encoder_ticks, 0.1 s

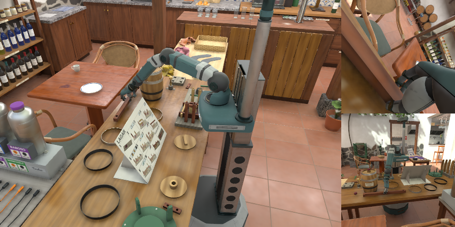R joints 34 73 66 1 -29, 657 -404 43, -6 -31 -95, 98 -19 0, 22, tips 16 29 125, 23 66 124, 3 66 123. Torso joints 758. Base. Camera 272 1199 1049, 3 -82 -57, -100 -4 0
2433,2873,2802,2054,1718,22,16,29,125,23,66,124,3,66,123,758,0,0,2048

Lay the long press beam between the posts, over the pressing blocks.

2433,2812,2842,2074,1719,8,16,51,118,22,54,120,4,56,119,758,0,0,2048
